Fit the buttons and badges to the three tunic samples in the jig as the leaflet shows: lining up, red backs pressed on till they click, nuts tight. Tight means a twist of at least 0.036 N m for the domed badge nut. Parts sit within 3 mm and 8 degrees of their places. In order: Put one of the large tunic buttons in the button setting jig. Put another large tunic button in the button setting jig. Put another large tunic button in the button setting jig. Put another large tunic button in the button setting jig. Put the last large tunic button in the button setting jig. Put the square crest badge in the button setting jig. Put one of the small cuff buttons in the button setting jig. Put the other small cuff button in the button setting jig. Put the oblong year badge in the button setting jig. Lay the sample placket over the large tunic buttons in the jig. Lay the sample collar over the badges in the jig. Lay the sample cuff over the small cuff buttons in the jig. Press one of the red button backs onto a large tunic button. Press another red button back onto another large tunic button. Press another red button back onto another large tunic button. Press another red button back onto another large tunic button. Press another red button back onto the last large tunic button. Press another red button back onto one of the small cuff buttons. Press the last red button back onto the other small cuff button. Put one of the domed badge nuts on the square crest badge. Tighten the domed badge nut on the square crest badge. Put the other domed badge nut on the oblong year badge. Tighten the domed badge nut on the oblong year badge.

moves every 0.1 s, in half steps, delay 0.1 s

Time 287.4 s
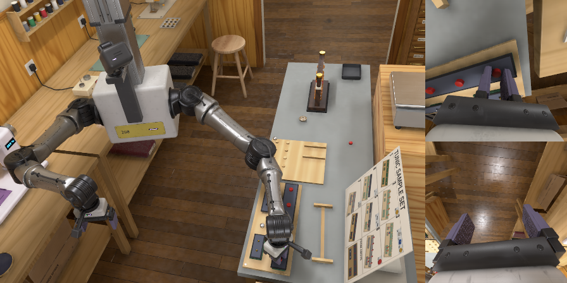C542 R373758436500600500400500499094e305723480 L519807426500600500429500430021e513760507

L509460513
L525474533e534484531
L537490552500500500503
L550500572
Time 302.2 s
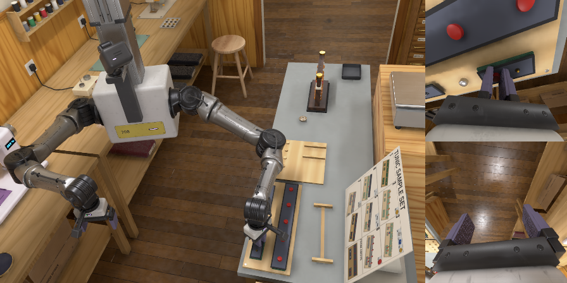C542 R373758436500600500400500499094e305723480 L504809444500600500429500430018e524765524

L500498500
L500488500
L500472500
L500450500
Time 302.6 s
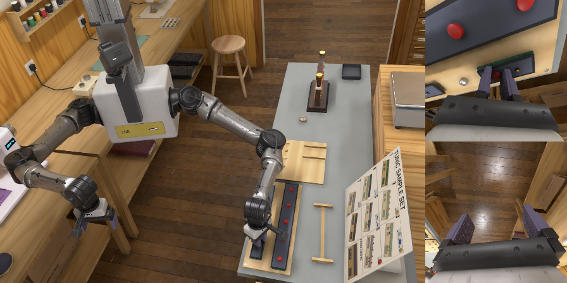C542 R373758436500600500400500499094e305723480 L504808445500600500429500430021e524764524

L504436501500502500500
L514450510498512500503
L526476521495526497500e524474527
L547492536492546492500
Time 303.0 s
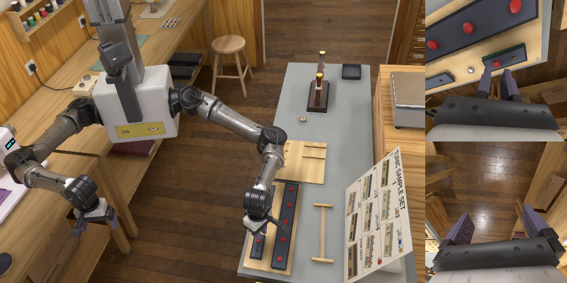C542 R373758436500600500400500499094e305723480 L505797445500600499426499432021e526760524

L566498549489562487500
L577500556490572483500
L580500559490576481500
L582500559491578477500
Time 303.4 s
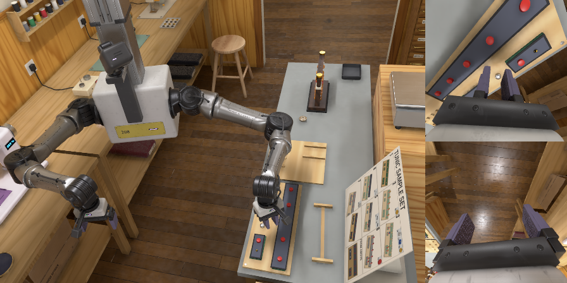C542 R373758436500600500400500499094e305723480 L518796455507599490405504470024e535754539

L582500559492578475500
L582500561495576472500
L582500561495576470500
L582500559497576468500
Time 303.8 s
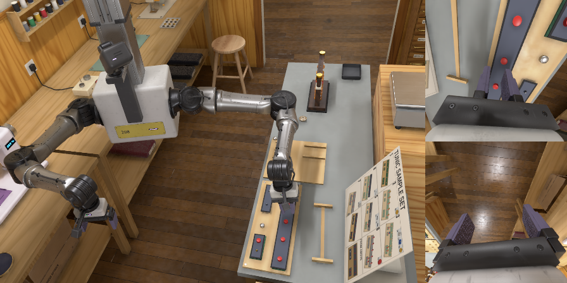C542 R373758436500600500400500499094e305723480 L536796468516596477406522526024e541742559

L582500559500574465500
L582500559501572461500
L582500561502572459500
L582500561504570458500e489448551
